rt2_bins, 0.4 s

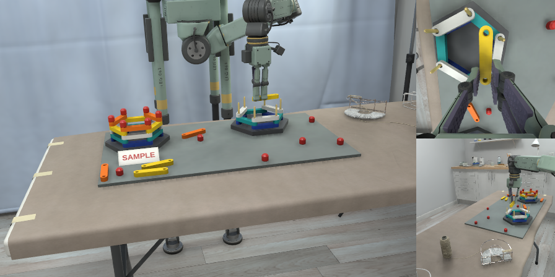R 610 129 133, 1 1 -100, 100 10 2, 17. Base. Camera 1828 -242 470, -92 16 -36, 18 98 -4

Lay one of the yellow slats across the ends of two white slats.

0 66 124 126 129 128 111 255 128 128 128
